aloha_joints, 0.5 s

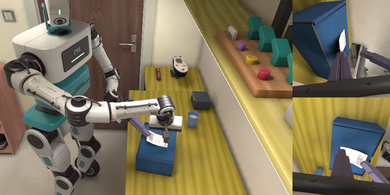R joints 85 16 -87 53 98 -76 -67, 615 -66 172, 4 30 -95, -98 -19 -10, 0. L joints 18 17 -61 110 -30 -59 -20, 510 -20 121, 89 -27 -38, 41 8 91, 0. Torso joints 387. Base. Camera 756 -836 974, -25 76 -60, 93 35 6
[0.306, 0.295, -1.062, 1.922, -0.518, -1.033, -0.354, 0.00, 1.481, 0.276, -1.515, 0.916, 1.709, -1.333, -1.165, 0.00, 0.387, 0.000, 0.000, 0.000]

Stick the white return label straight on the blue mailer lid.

[0.297, 0.296, -1.065, 1.914, -0.530, -1.022, -0.344, 0.00, 1.465, 0.231, -1.515, 0.875, 1.696, -1.316, -1.164, 0.00, 0.387, 0.000, 0.000, 0.000]
